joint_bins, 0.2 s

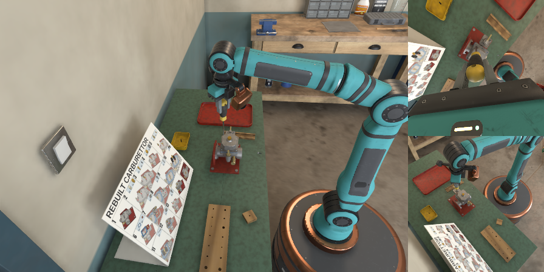R joints -10 -2 84 -7 97 -143, 624 75 289, 3 -12 -99, -47 -88 10, 31. Camera 338 846 871, 33 -67 -66, -91 -41 -4

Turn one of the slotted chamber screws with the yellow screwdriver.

128 128 128 128 129 115 50
